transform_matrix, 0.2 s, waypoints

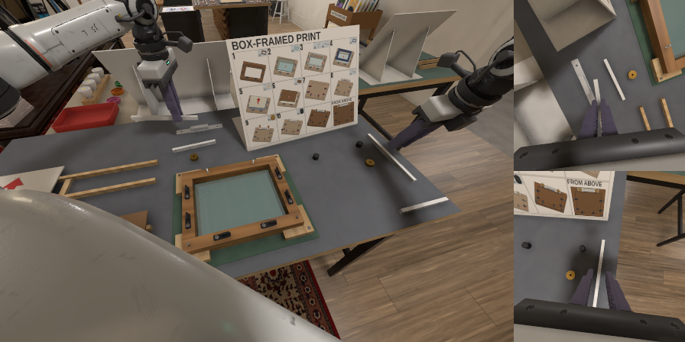R 679 -153 61, 24 20 -95, 65 -76 0, 30. L 485 473 83, 1 0 -100, -89 -45 -1, 8. Base. Camera 139 34 419, 58 28 -77, 44 -90 0
right matrix: 0.722 0.651 0.235 0.679 0.619 -0.759 0.201 -0.153 0.309 0.001 -0.951 0.061; gripper: 0.030
left matrix: 0.450 -0.893 0.007 0.485 -0.893 -0.450 0.004 0.473 0.000 -0.008 -1.000 0.083; gripper: 0.008
base: 0.000 0.000 0.000

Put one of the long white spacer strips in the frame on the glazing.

right matrix: 0.722 0.651 0.236 0.679 0.619 -0.759 0.200 -0.153 0.310 0.002 -0.951 0.061
left matrix: 0.437 -0.899 -0.001 0.454 -0.899 -0.437 -0.005 0.418 0.004 0.003 -1.000 0.082; gripper: 0.007
